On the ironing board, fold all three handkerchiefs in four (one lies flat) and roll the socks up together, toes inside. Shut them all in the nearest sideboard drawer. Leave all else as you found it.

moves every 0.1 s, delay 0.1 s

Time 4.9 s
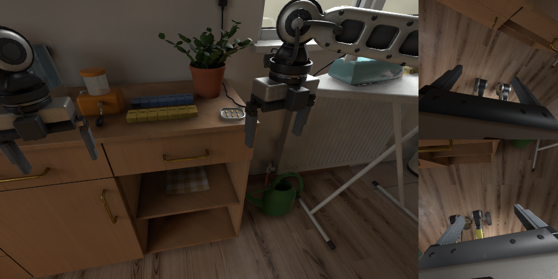C535 R535561338500600500594500535110e598516304 L424569328500600500594500535110e396516262 E479535

hold
E490499
E466496
E433491
E401487
E379484
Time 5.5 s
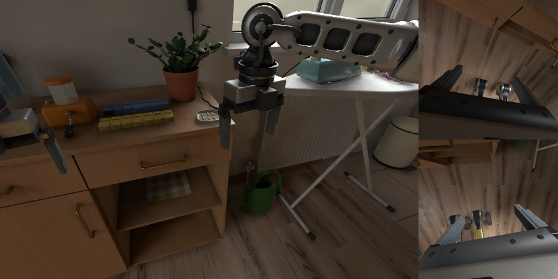C534 R516561342500600500587500550110e584517320 L409570314500600500587500550110e391517244 E470533

E372484
E381485
E407488
E442493
hold
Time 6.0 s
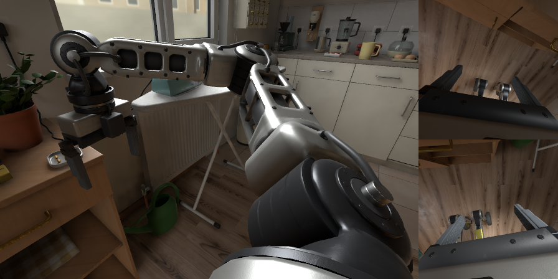C529 R447563330500600500542500591110e516519351 L376571246500600500542500591110e401518179 E435529

hold
hold
hold
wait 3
R500498500 L500498500
R500493500e500493500 L500493500e500493500
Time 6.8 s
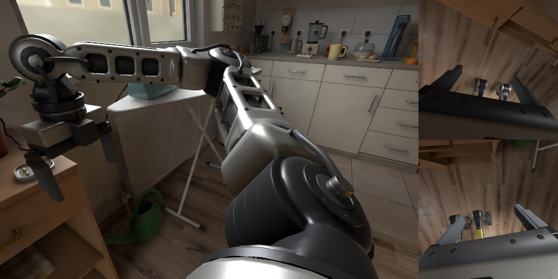C529 R441563327500600500536500593110e508519352 L375571238500600500537500593110e405518173 E431529

R500488500e500487500 L500488500e500487500
R500484500e500483500 L500484500e500483500
R500481500e500481500 L500481500e500481500
R500476500e500478500 L500476500e500478500
R500473500e499477500 L500473500e500476500
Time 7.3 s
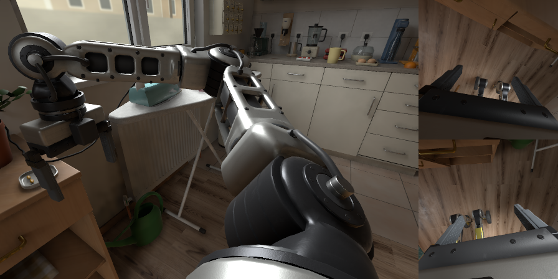C529 R441563327500600500536500593110e508520351 L375571238500600500537500593110e405519173 E431529

R500474500e499476500 L500473500e500476500
R500477500e500477500 L500477500e500477500
R500477500e500477500 L500478500e500477500
R500478500e500477500 L500478500e500478500
R500478500e500477500 L500477500e500478500
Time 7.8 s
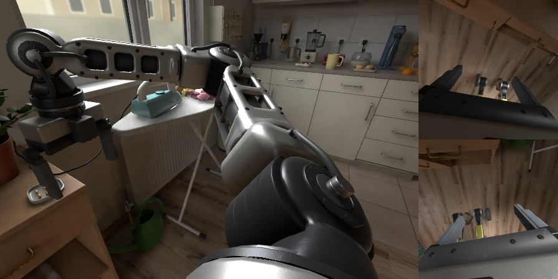C529 R441562327500600500536500593110e508518351 L375570238500600500537500593110e405518173 E431529

R500478500e500478500 L500478500e500478500
R500477500e500478500 L500478500e500478500
R500479500e500479500 L500479500e500478500
R500479500e500479500 L500479500e500478500
R500479500e500478500 L500479500e500478500
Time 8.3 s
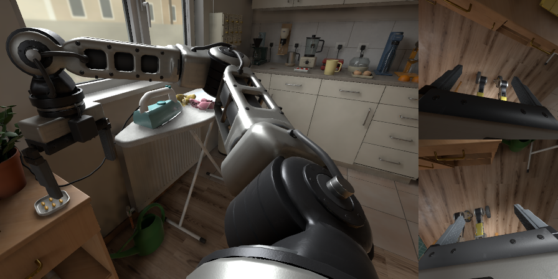C529 R441562327500600500536500593110e508519351 L375570238500600500537500593110e405519173 E431529

R500478500e500478500 L500478500e500478500
R500478500e500478500 L500478500e500479500
R500479500e500479500 L500479500e500479500
R500480500e500479500 L500480500e500479500
R500479500e500479500 L500479500e500479500
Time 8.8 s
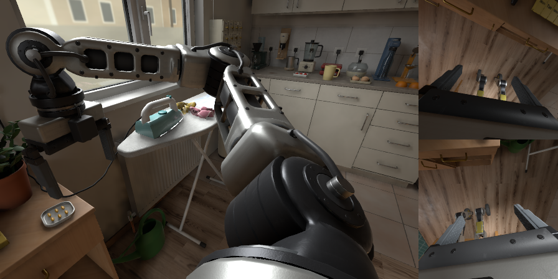C529 R441562327500600500536500593110e508519351 L375570238500600500537500593110e405519173 E431529

R500479500e500479500 L500479500e500479500
R500480500e500479500 L500480500e500479500
R500480500e500479500 L500480500e500479500
R500479500e500479500 L500479500e500479500
R500481500e500480500 L500481500e500480500
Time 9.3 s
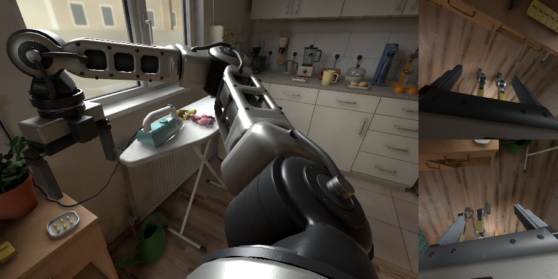C529 R441562327500600500536500593110e508519351 L375570238500600500537500593110e405519173 E431529

R500485500e500482500 L500485500e499482500
R500490500e500487501 L500490500e499487500
Re500493500
R500499500 L500499500
hold
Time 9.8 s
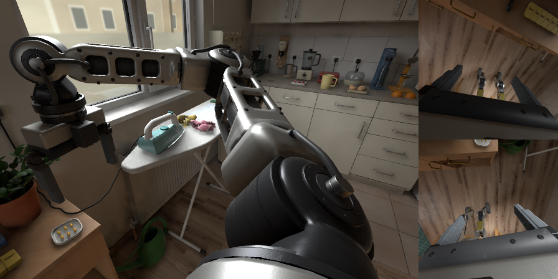C529 R441564327500600500537500593110e508519352 L375572238500600500537500593110e404519173 E431529

hold
hold
hold
B500500498
B500500493
B500500486
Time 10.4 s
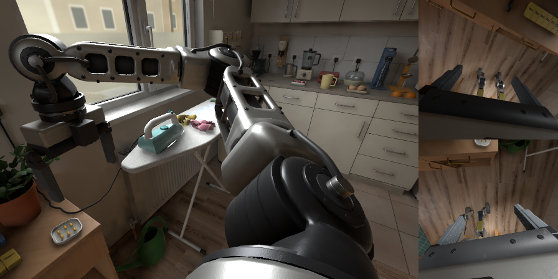C529 R441563327500600500536500593110e508519352 L375571238500600500537500593110e405519173 E431529

B500500479
L500500501 B500500472
R501500501 B500500466
L501500501 B500500460
B500500454
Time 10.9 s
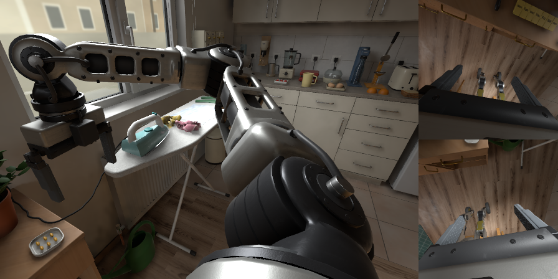C529 R441563327500600500536500593110e508519352 L375572238500600500537500593110e405519173 E431529

B500500448
L500499501 B500500442
B500500437
B500500433
B500500430
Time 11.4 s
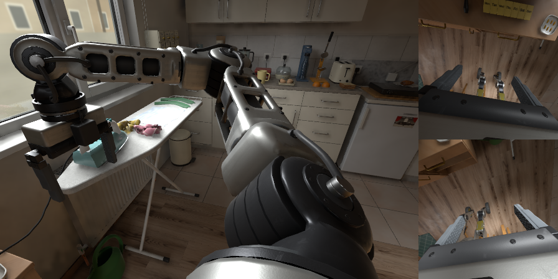C529 R441563327500600500536500593110e508519352 L375571238500600500537500593110e405519173 E431529

B500500426
R501500500 B500500423
B500500420
B500500418
B500500416
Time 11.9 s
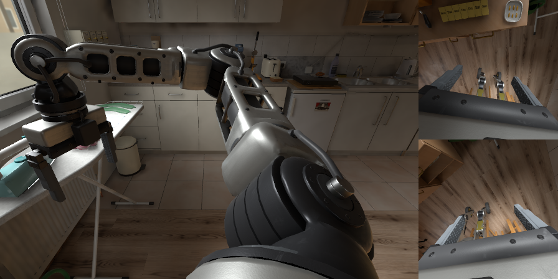C529 R442563327500600500536500593110e509519352 L375571238500600500537500593110e405519173 E431529

B500500415
B500500414
B500500414
B500500415
B500500417
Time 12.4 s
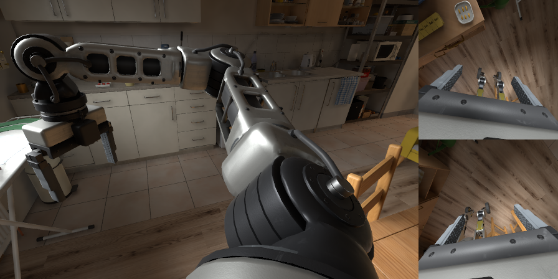C529 R442563327500600500536500593110e509519352 L375571238500600500537500593110e405519173 E431529

L500500500 B500500418
B500500420
B500500423
B500500426
B500500430
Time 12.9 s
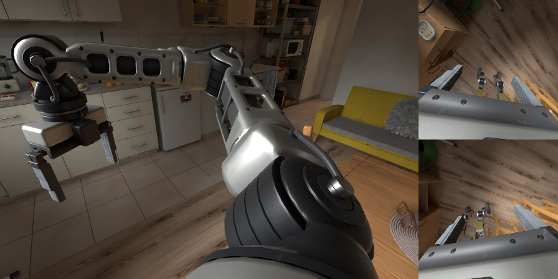C529 R442563327500600500536500593110e509519352 L375571239500600500537500593110e405519173 E431529

B500500434
B500500439
B500500444
B500500449
R499499500 L500500499 B500500455
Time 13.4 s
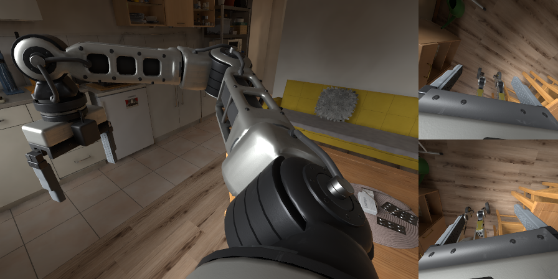C529 R442563327500600500536500593110e511519352 L375571239500600500537500593110e404519175 E431529

B500500461
B500500467
B500500473
B500500480
R499500499 L500500499 B500500487
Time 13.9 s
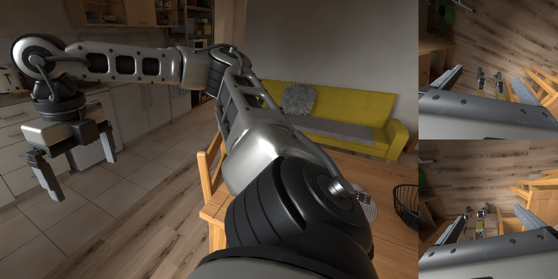C529 R441563327500600500536500593110e508519351 L375571238500600500537500593110e404519173 E431529

B500500494
hold
hold
E504500
E519501
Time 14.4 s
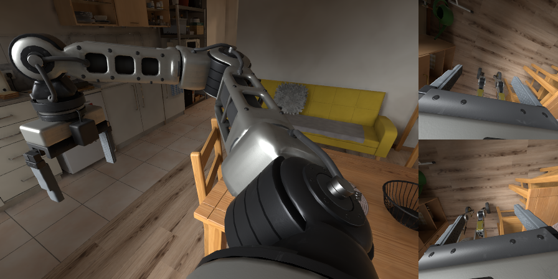C529 R441563327500600500536500593110e508519351 L375571238500600500537500593110e405519173 E431529

E544503
E576506
E606509
E631511
E649513
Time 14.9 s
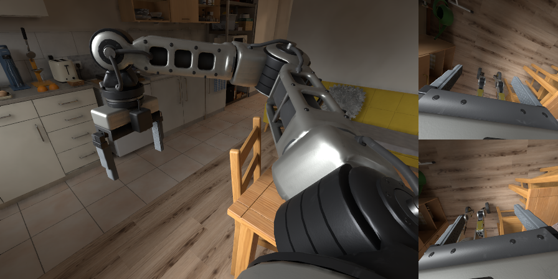C530 R470563339500600500560500580110e541518345 L382571271500600500560500580110e393518200 E447530

E658513
E657513
E646512
E626510
E599508
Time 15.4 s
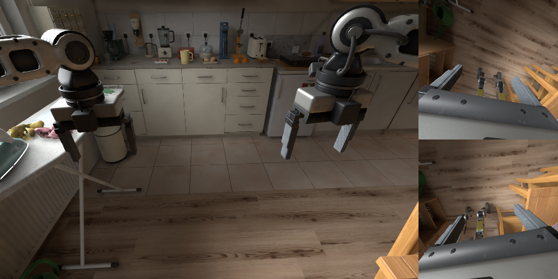C534 R561561326500600500599500511110e614516278 L451569343500600500599500511110e407517286 E493534

E566505
hold
hold
hold
hold
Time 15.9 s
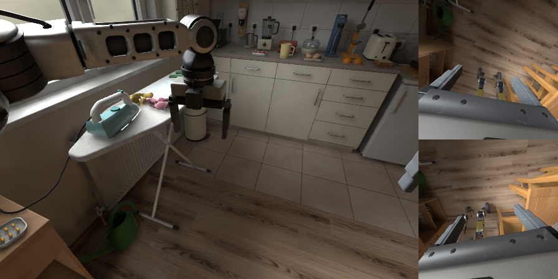C536 R592560298500600500597500475110e624516235 L495569353500600500597500475110e434516316 E514535

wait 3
B501500500
B504500500
B508500500
B512500500
B516500500
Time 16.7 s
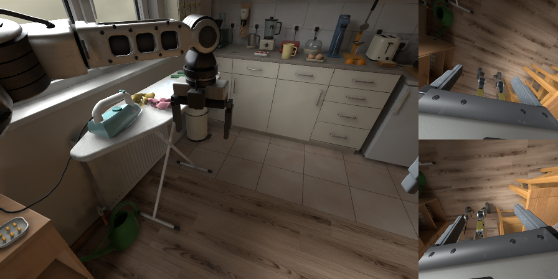C536 R592560298500600500597500475110e624516234 L496569353500600500597500475110e434516316 E514535

B520500500
B524500500
B528500500
B532500500
B535500500
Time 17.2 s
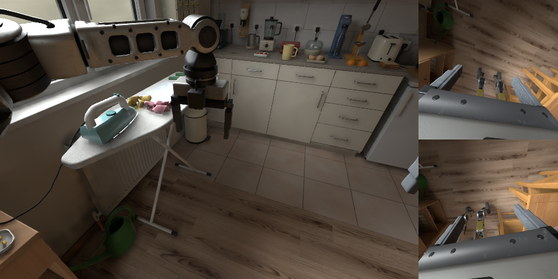C536 R592560298500600500597500475110e624516234 L496569353500600500597500475110e434516316 E514535

B539500500
B543500500
B546500500
B549500500
B552500500
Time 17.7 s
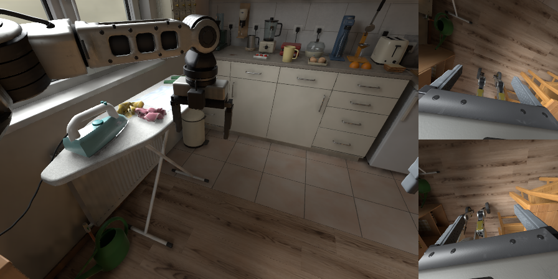C536 R592560298500600500597500475110e624516234 L496569353500600500597500475110e434516316 E514535

B555500500
B558500500
B561500500
B563500500
B565500500
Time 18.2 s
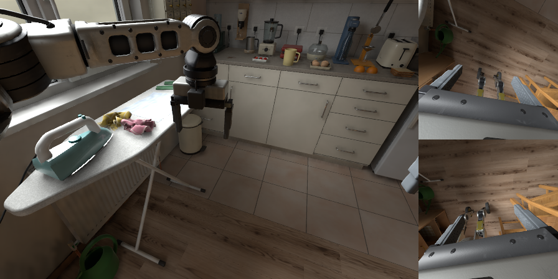C536 R592560298500600500597500475110e624516234 L496569353500600500597500475110e434516316 E514535

B568500500
B570500500
B571500500
B572500500
B573500500
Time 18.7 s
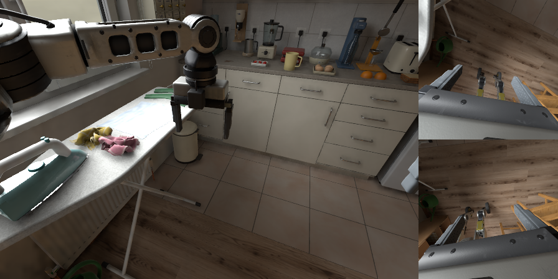C536 R592560298500600500597500475110e624516234 L496569353500600500597500475110e434516316 E514535

B575500501
B576500501
B576500500
B576500500
B577500500
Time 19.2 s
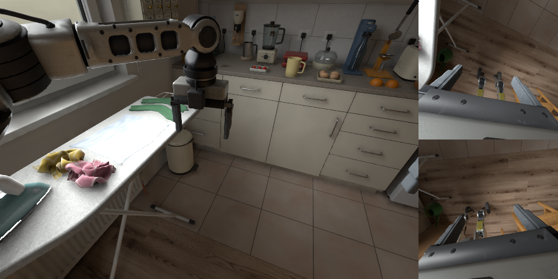C536 R592560298500600500597500475110e624516234 L496569353500600500597500475110e434516316 E514535

B577500500
B576500500
B575500500
B575500500
B574500500
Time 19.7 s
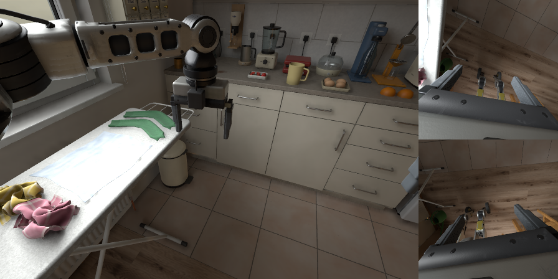C536 R592560298500600500597500475110e624516234 L496569353500600500597500475110e434516316 E514535

B573500500
B572500500
B570500500
B568500500
B566500500
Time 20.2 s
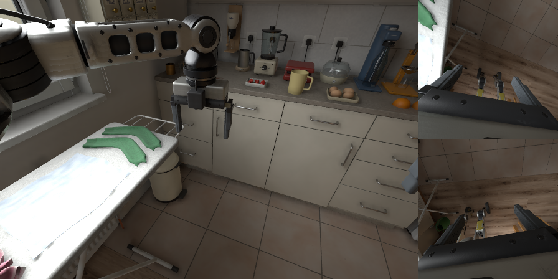C536 R592560298500600500597500475110e624516234 L496569353500600500597500475110e434516316 E514535

B564500500
B561500501
B559500501
B556500500
B553500500
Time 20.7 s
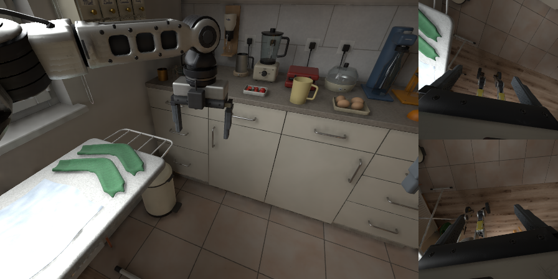C536 R592560298500600500597500475110e624516234 L496569353500600500597500475110e434516316 E514535

B550500500
B547500500
B544500500
B541500500
B537500500
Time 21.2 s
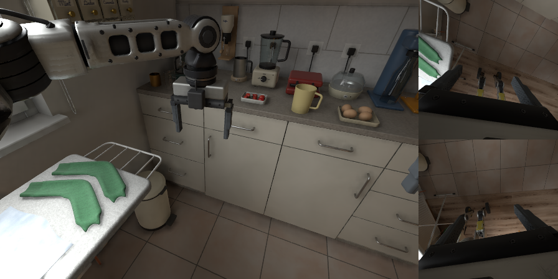C536 R592561298500600500597500475110e624516234 L496569353500600500597500475110e434516316 E514535

B533500500
B529500500
B525500500
B521500500
B517500500
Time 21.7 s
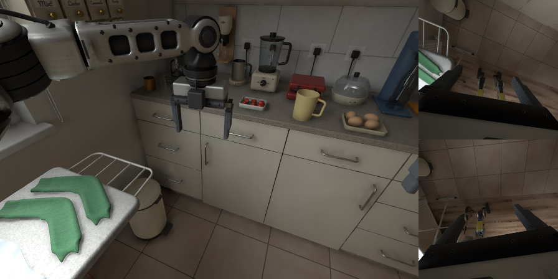C536 R592561298500600500597500475110e624516234 L496569353500600500597500475110e434516316 E514535

B513500500
B509500500
B505500500
B502500501
B500500506
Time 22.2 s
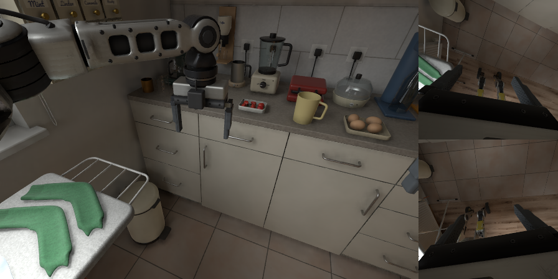C536 R592561298500600500597500475110e624516234 L496569353500600500597500475110e434516316 E514535

B500500513
B500500521
R499500501 B500500528
L499500500 B500500535
B500500542
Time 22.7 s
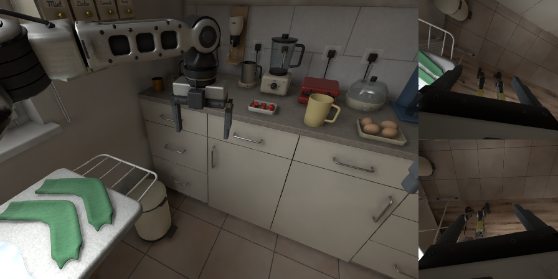C536 R592561298500600500597500475110e624516236 L496569353500600500597500475110e433516315 E514535

L499500500 B500500548
B500500554
B501500560
L499500500 B500500565
R499500501 B500500570
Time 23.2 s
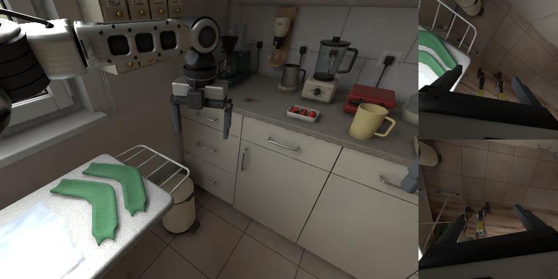C536 R592560298500600500597500475110e624516234 L496569353500600500597500475110e434516316 E514535

B500500574
B500500577
B500500579
B500500582
B500500584
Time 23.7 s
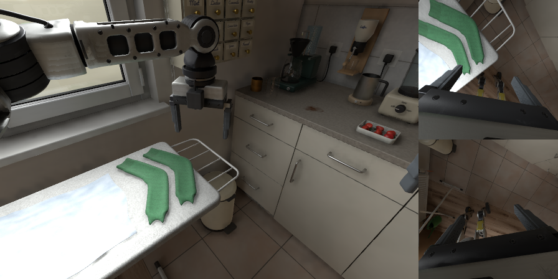C536 R591561298500600500597500475110e624516234 L495569353500600500597500475110e434516316 E514535

B500500585
B500500584
B500500584
B500500583
B500500582
